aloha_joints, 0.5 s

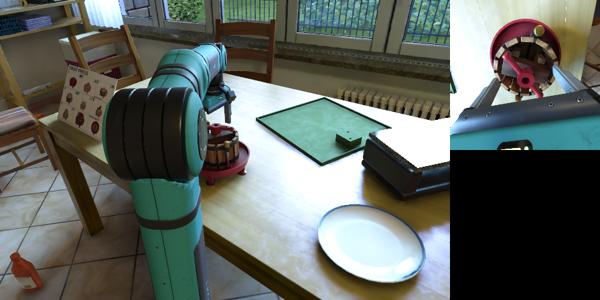R joints -52 0 101 0 79 -56, 428 465 948, 0 0 -100, -95 -31 0, 110. Camera -28 -317 1431, 44 72 -54, 83 -56 -6
[-0.904, -0.005, 1.769, -0.003, 1.375, -0.977, 1.00]

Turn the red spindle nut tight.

[-0.901, -0.006, 1.769, 0.002, 1.375, -0.987, 0.26]
